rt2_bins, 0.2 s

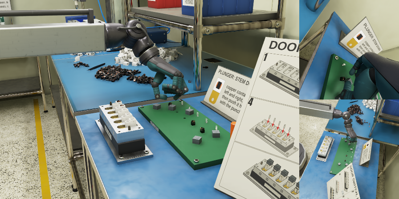R 865 7 32, -15 -30 -94, 90 -44 0, 4, tips 17 31 104, 18 64 105, 6 36 87, -8 32 78, -18 32 70. Base. Camera 504 -839 368, 31 89 -34, 94 -34 -4

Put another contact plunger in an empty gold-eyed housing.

0 128 128 122 128 128 129 245 128 128 128 128 128 128 128 128 128 128 128 128 128 128 128 128 128 128
